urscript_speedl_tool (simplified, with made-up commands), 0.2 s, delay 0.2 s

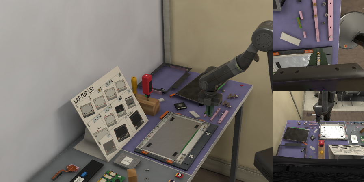R 302 1081 1518, 0 100 0, 84 0 -54, 6. Base. Camera 1142, -4 52 86, 100 7 0

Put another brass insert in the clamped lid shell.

speedl(in_tool([-0.291, -0.002, 0.001, 0.00, 0.00, 0.00]), a=5)
rq_move(246)
set_base([0.000, 0.000, 0.00])
